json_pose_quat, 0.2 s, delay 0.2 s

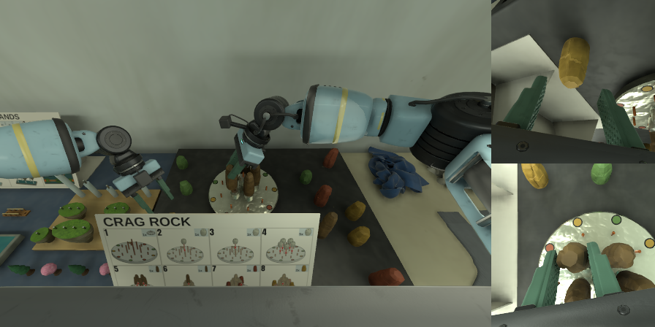R 478 42 178, -8 50 -86, 98 17 1, 31. L 408 255 109, -32 -38 -87, 78 -63 -1, 56. Base. Head 0 46. Camera 129 0 566, 70 0 -72, 0 -100 0
{"right": {"position": [0.478, 0.042, 0.178], "rotation": [0.196, -0.619, -0.741, -0.173], "gripper": 0.031}, "left": {"position": [0.408, 0.255, 0.109], "rotation": [0.105, 0.872, 0.417, -0.235], "gripper": 0.056}, "base": [0.000, 0.000, 0.000], "head": [-0.001, 0.801]}

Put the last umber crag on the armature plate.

{"right": {"position": [0.482, 0.038, 0.175], "gripper": 0.000}}
